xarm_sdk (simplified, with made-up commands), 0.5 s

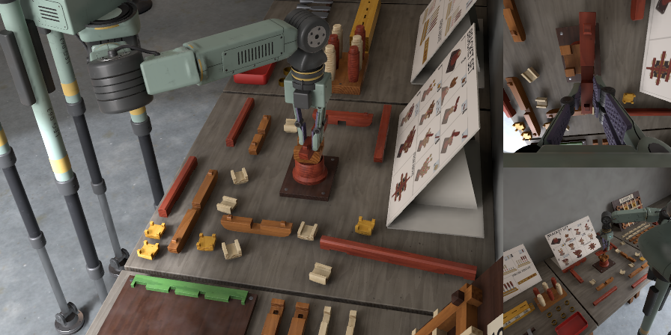R 668 75 148, 0 0 -100, 98 18 0, 19. Base. Camera 1211 -899 939, -46 64 -61, 84 53 -8
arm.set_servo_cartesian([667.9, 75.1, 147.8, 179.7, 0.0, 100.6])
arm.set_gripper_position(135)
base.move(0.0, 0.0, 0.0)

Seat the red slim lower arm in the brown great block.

arm.set_servo_cartesian([651.3, 88.4, 139.2, 180.0, -0.2, 106.9])
arm.set_gripper_position(1)
